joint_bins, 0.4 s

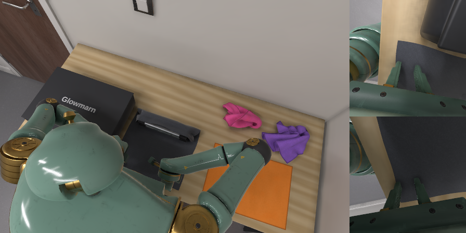R joints 84 26 -127 138 -157 86 7, 220 -119 814, 0 1 -100, 100 0 0, 30. L joints 54 35 -98 137 81 -115 51, 218 108 815, 0 -1 -100, 100 0 0, 30. Torso joints 331. Base. Camera 61 -181 1838, 39 13 -91, 36 -93 2

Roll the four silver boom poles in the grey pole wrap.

127 128 128 126 128 127 127 70 126 128 128 126 125 130 126 69 128 128 128 128
